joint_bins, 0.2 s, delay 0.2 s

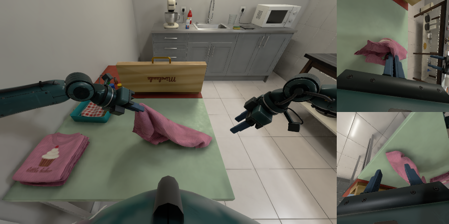R joints 83 73 -85 116 -85 65 -14, 437 -257 982, 22 36 -91, -82 57 3, 60. L joints 87 57 -92 115 86 -42 53, 488 109 1013, 37 -60 -71, -22 -80 55, 3. Torso joints 415. Base. Head 0 43. Camera 112 0 1348, 73 0 -68, 0 -100 0

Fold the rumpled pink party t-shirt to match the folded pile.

128 128 128 128 128 128 128 140 136 125 133 129 129 119 114 7 128 128 128 128 128 128
